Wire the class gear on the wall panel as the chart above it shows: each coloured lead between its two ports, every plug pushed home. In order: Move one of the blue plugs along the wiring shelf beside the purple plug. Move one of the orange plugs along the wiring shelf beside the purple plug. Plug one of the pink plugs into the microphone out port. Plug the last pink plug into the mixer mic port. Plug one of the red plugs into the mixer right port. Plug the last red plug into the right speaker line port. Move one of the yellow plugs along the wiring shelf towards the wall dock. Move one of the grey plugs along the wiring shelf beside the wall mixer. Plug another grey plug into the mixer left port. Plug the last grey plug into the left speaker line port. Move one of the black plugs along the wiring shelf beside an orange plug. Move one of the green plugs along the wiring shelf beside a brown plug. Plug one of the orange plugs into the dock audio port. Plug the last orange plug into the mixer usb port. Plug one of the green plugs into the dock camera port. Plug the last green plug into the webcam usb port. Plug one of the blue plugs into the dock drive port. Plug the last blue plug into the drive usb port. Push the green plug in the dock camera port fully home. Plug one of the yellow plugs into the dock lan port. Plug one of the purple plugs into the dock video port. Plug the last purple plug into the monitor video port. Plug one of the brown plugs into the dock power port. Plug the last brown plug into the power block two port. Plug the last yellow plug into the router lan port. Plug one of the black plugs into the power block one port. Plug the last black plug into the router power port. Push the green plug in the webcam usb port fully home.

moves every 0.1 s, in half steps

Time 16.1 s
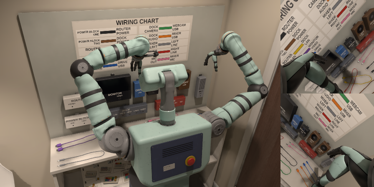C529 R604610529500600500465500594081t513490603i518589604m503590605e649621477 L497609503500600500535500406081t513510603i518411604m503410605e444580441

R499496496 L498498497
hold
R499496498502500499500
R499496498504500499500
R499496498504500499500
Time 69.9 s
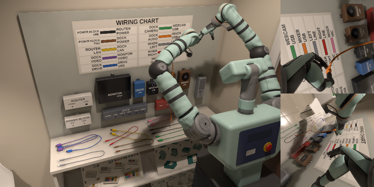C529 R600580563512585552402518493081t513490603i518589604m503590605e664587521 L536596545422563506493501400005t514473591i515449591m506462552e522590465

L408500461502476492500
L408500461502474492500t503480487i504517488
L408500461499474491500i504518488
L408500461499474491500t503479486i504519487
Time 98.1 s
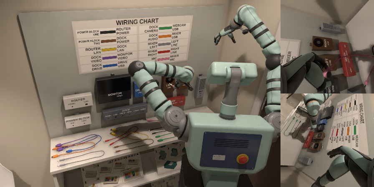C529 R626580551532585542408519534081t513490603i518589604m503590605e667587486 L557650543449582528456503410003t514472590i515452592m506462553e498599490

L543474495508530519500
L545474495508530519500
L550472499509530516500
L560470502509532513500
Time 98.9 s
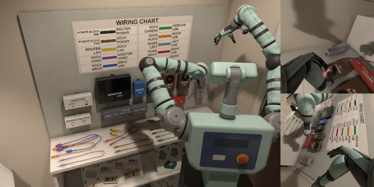C529 R626580551532585542408519534081t513490603i518589604m503590605e667587486 L586638547457566561419501442003t514472590i515452592m506462553e512596497

L588466512509536503500
L587466513508536502500
L586470516507536503500e543510524
L588480522504534502500
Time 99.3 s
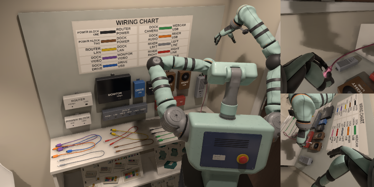C529 R626580551532585542408519534081t513490603i518589604m503590605e667587486 L606631551473562574406500466003t514472590i515452592m506462553e522597503

L586494526499532498500
L568530536488524494500
L547562543477512491500
L526580548472502490500
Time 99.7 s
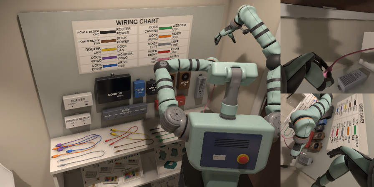C529 R626580551532585542408518534081t513490603i518589604m503590605e667587486 L620641559485571568402500479003t514472590i515452592m506462553e531605510

L513586544469498490500
L508588543469496490500
L508590543469494490500
L509592542469494490500
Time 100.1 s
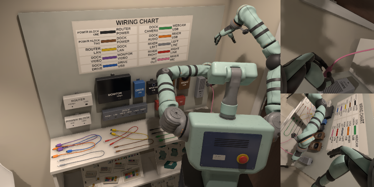C529 R626580551532585542408518534081t513490603i518589604m503590605e667587486 L623661569488587549403501475003t514472590i515452592m506462553e536619516

L509590542467494491500
L508590543467494491500
L507588542470494492500t504482490
L506580537473494492500
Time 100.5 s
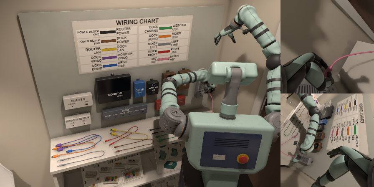C529 R626580551532585542408518534081t513490603i518589604m503590605e667587486 L625679577492596528404500471003t514472590i515452592m506462553e544635520

L506564530478494493500
L503536515488496496500
hold
L498498497502500499500
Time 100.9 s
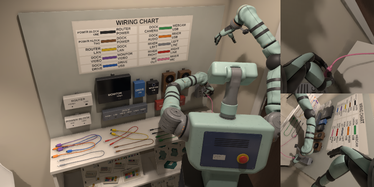C529 R626580551532585542408518534081t513490603i518589604m503590605e667586486 L626689581494598517405499469003t515472590i515452592m506462553e551643520

hold
hold
hold
hold
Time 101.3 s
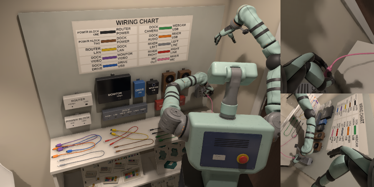C529 R626580551532585542408518534081t513490603i518589604m503590605e667587486 L626689581494598518405500469003t515472590i515452592m506462553e551643520

L497498495
hold
hold
hold
hold
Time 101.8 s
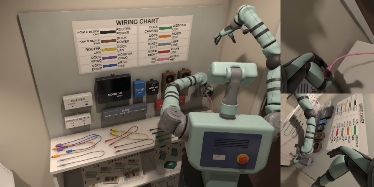C529 R626580551532585542408518534081t513490603i518589604m503590605e667586486 L626689581494598518405500469003t515472590i515452592m506462553e550643520

L495514506503498501500
L490530514504496502500
L490532514504496502500
L489526512506496501500
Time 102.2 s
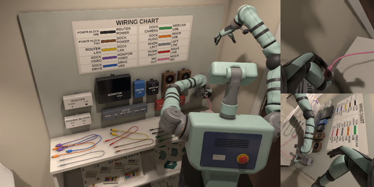C529 R626580551532585542408518534081t513490603i518589604m503590605e667587486 L625694584493598520406500467003t515472590i515452592m506462553e551646520

L491516511
L492508510503498501500
L494504509
L495502506
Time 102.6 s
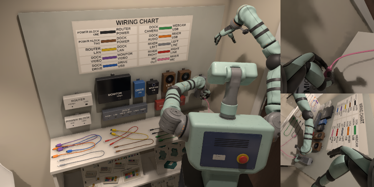C529 R626580551532585542408518534081t513490603i518589604m503590605e667586486 L623698587492597521406500466003t515472590i515452592m506462553e553648519

L497500502
hold
hold
hold
hold
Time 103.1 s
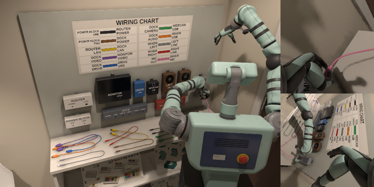C529 R626580551532585542408518534081t513490603i518589604m503590605e667586486 L623698588492597522406500465003t515472590i515452592m506462553e554649519

hold
L497494495
hold
L499496496
hold
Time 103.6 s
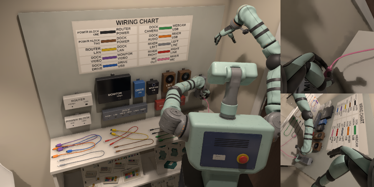C529 R626580551532585542408518534081t513490603i518589604m503590605e667587486 L623698588492597522406500465003t515472590i515452592m506462553e553649519

hold
L498496497
L496496501t502482490i504518487
L495496503
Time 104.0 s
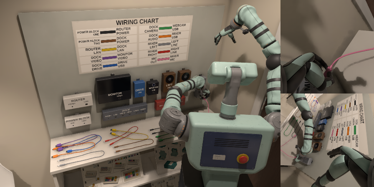C529 R626580551532585542408518534081t513490603i518589604m503590605e667586486 L623698588492597522406500466003t515472590i515452592m506462553e554649519

L495496503
L495496503
L493496505
L492496506
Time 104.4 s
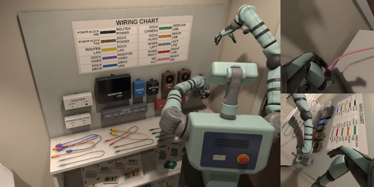C529 R626580550532585542408518534081t513490603i518589604m503590605e667587486 L623698589492597521406500466003t516472590i516452592m506462553e556649519

L498498497
L497498495
hold
hold
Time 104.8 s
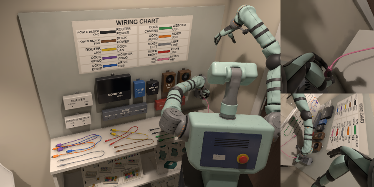C529 R626580551532585542408518534081t513490603i518589604m503590605e667587486 L623698589492597521406500466003t516472590i516452592m506462553e555649519

hold
hold
hold
L498498497
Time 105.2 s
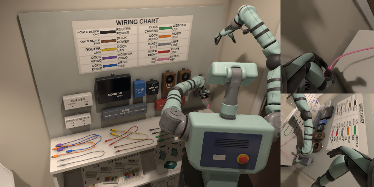C529 R626580551532585542408518534081t513490603i518589604m503590605e667587486 L623698589492597522406500466003t516472590i516452592m506462553e555649519

L501500494
L504502495
L505502497
hold
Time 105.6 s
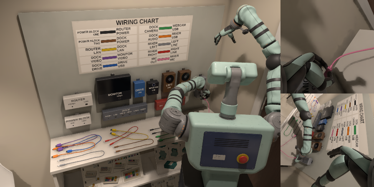C529 R626580551532585542408518534081t513490603i518589604m503590605e667587486 L624699589492597521406500465003t516472590i516452592m506462553e557650519

hold
L497496495
hold
hold
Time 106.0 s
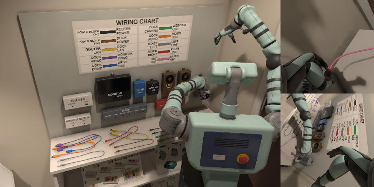C529 R626580551532585542408518534081t513490603i518589604m503590605e667586486 L624699589492597522406500465003t516472590i516452592m506462553e557650519

L496494498500498500500
hold
L494494499
L494496502
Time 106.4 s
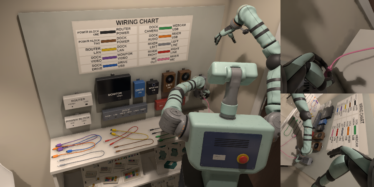C529 R626580551532585542408518534081t513490603i518589604m503590605e667587486 L623699590492597521406500465003t516472590i516452592m506462553e557650518

L495496503
L495496503
L494496502t501483490i504518486
L493496500
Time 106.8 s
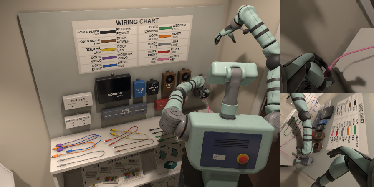C529 R626580551532585542408518534081t513490603i518589604m503590605e667587486 L623699591492597521406500465003t516472590i516452592m506462553e559650518

L494496499
hold
hold
hold
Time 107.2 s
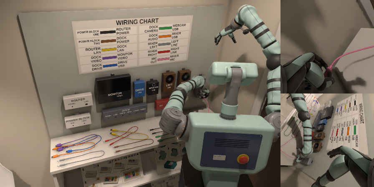C529 R626580551532585542408518534081t513490603i518589604m503590605e667587486 L623699591492597521406500465003t516472590i516452592m506462553e560650518

L493496497502502499500t500485492i503516488
L491494494506506501500t500487494i503514490
L489492495512508504500t500488495i503513491
L491492497519504506500t500489495i502512492
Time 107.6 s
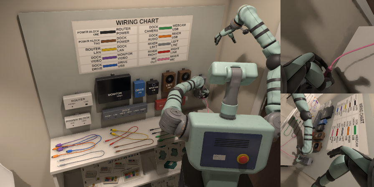C529 R626580551532585542408518534081t513490603i518589604m503590605e667587486 L622698591491596526405500469003t514473591i515452592m506462553e556650519

L493492500519502506500t501490495
L494492502i502511493
L492494506t501490496
L493496507502500499500t500491496
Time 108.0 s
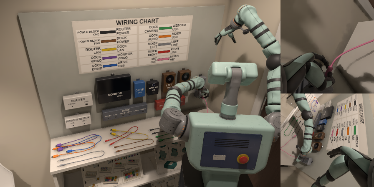C529 R626580550532585542408518534081t513490603i518589604m503590605e667587486 L621698592489593534405500469003t516473591i520453591m506462553e553649519

L493498507i498510494
L491498511
hold
hold
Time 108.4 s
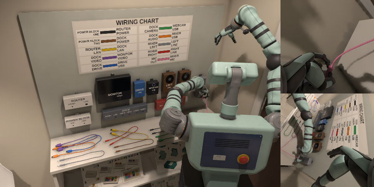C529 R626580551532585542408518534081t513490603i518589604m503590605e667587486 L621698594489593535405500469004t516474591i522453591m506462553e555650519

hold
hold
L492496503503498501500t500484492i496513491m500500501
L493496505507496503500t502478487i497517486
L493496507509496503500i498518486
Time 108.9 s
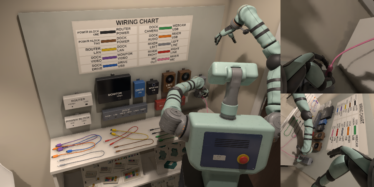C529 R626580551532585542408518534081t513490603i518589604m503590605e667587486 L621698594488592537405500468004t516473591i518452591m506462553e554649519

L491496508i502520485
L487496509m500500499
L485496510
L485496513
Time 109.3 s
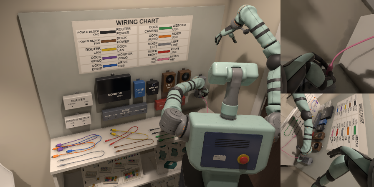C529 R627580550532585542408518534081t513490603i518589604m503590605e667587486 L621697596487591539405500468003t519473591i516452592m506462553e555650519

L485496513
L484498516
L484498516
L485498510
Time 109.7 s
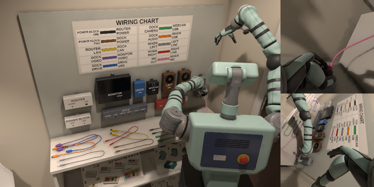C529 R627580550532585542408518534081t513490603i518589604m503590605e667587486 L620697598487591539405500468003t520472590i516452592m506462553e557650518

hold
hold
hold
hold
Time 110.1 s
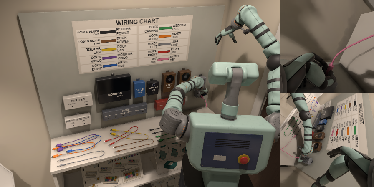C529 R627580550532585542408518534081t513490603i518589604m503590605e667587486 L620697598487591539405500468003t520472590i516452592m505462553e557650518

L493496500t499488494i502511493
L497496492499498498500t500501500i500501500
L499496491i500499500
Lt500502500i500499500
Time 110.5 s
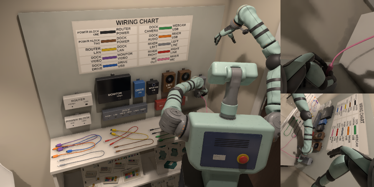C529 R626580551532585542408518534081t513490603i518589604m503590605e667587486 L620697597487591539405501468005t520474591i515451592m505462553e555650519

L500496490t500502500i500498500
L503498483500498500500t500503500i500497500
L504500481t500505501i500496499
L503498483500498500500t500503500
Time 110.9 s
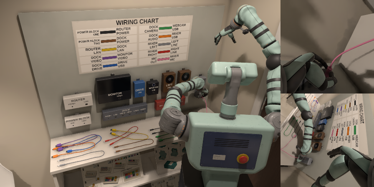C529 R626580551532585542408518534081t513490603i518589604m503590605e667586486 L621698595487591539406501467009t520477591i515448592m506462553e553649519

L501500484500498500500t498500500i500497500m500501504
L501500484500498500500t496498499m500502506
L503498483500498500500t496498500m500501507
L503498483t497499500m500500505e500492500
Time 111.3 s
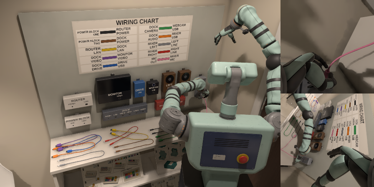C529 R626580551532585542408518534081t513490603i518589604m503590605e667587486 L622698592486591539406501465010t517476590i515445592m506464558e552648520

L501498487t498500500i499500500m500500504
hold
Lt499500500
hold
hold
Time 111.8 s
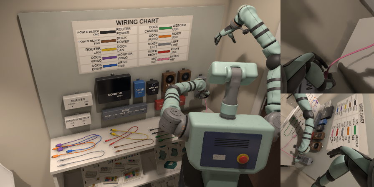C529 R626580551532585542408518534081t513490603i518589604m503590605e667586486 L622699591486591538406501465010t515476591i514445592m506464562e551647520

hold
L497496495499498503500
hold
L499496496500500500500
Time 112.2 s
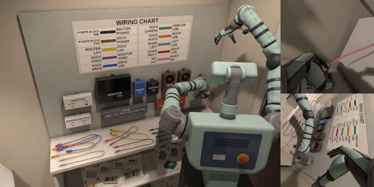C529 R626580551532585542408518534081t513490603i518589604m503590605e667586486 L622698591485591538407499464010t515476591i514445592m506464562e552647520

hold
hold
L498496497t500497500i501503500
Lt500495500i501506500
hold
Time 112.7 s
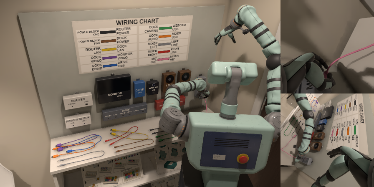C529 R626580551532585542408518534081t513490603i518589604m503590605e667586486 L622698591485591538406500465006t515474591i515447592m506464562e551647520

Li500506500
Li500506500
Lt500499500i501506500
Lt500498500i501505499
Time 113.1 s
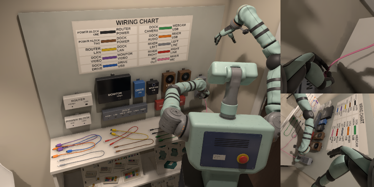C529 R626580551532585542408518534081t513490603i518589604m503590605e667586486 L622698591485591538406500465000t515471591i515454593m506464562e551647520

Lt500496500i500500499
Lt500496500
Lt500498499i500504498
Lt501492495i502511494m500500498
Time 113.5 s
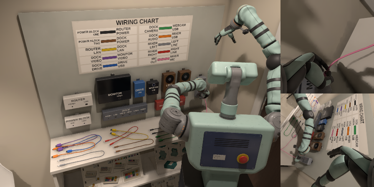C529 R626580551532585542408518534081t513490603i518589604m503590605e667586486 L622698591485591538406500465000t515469591i515454592m506464562e551647520

Lt502487491i504516490m500500497
Lt502484490i504517488
Lt502484490m500500497
L498494497i504516488m500500497
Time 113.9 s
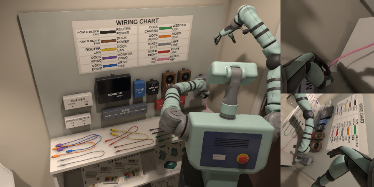C529 R626580551532585542408518534081t513490603i518589604m503590605e667586486 L622699591485591538406499465000t515468590i516457591m506464559e551647520

L496494501t502483490i504517488
L495494503m500500497
L493494505t502483489i504517487
L490494507502500499500m500500498
